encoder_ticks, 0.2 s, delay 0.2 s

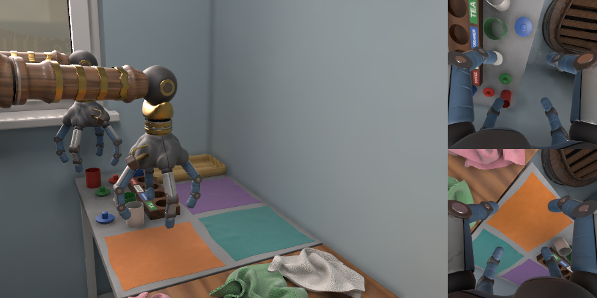R joints -19 11 -1 74 1 -85 -76, 584 -54 942, 0 1 -100, -12 99 1, 129, tips 0 -73 179, 76 0 179, 0 76 179, -76 0 179. L joints 5 -12 5 100 1 -88 56, 434 316 950, 0 0 -100, -40 -92 0, 128, tips 0 72 179, 76 0 179, 0 -76 179, -76 0 179. Torso joints 756. Base. Camera 447 -871 1341, 32 90 -30, 95 -33 3
1830,2174,2033,2890,2055,1080,1179,129,0,-73,179,76,0,179,0,76,179,-76,0,179,2109,1911,2106,3188,2059,1043,2687,128,0,72,179,76,0,179,0,-76,179,-76,0,179,756,0,0,2048

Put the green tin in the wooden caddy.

1851,2188,2039,2867,2048,1090,1140,115,0,-66,179,68,0,179,0,68,179,-68,0,179,2096,1936,2096,3160,2053,1051,2666,115,0,66,179,68,0,179,0,-68,179,-68,0,179,756,0,0,2048
